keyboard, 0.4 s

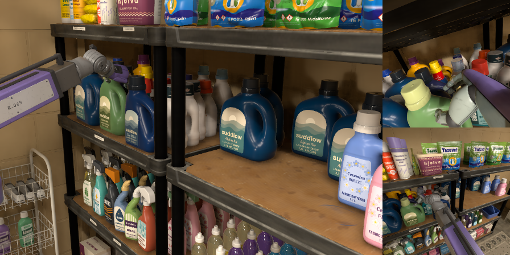R -307 234 1592, -30 58 76, 91 -6 41, 46, tips 15 17 122, 21 78 123, 4 78 123, -12 79 120, -28 81 107. Camera 467, 0 26 96, 100 -1 0

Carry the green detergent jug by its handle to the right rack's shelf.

> d7 f18 w2 x3 thumb 0 4 0 index 0 -2 0 little 0 -1 -1
